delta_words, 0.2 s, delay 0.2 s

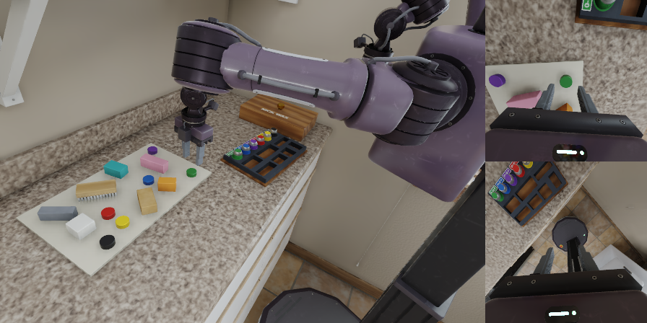R 362 286 723, 0 100 0, 95 0 31, 48. L -88 502 687, 0 100 0, 79 0 -62, 45. Base. Camera 577, 8 59 81, 99 -13 0

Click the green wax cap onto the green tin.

R right 0 L down 39 near 1
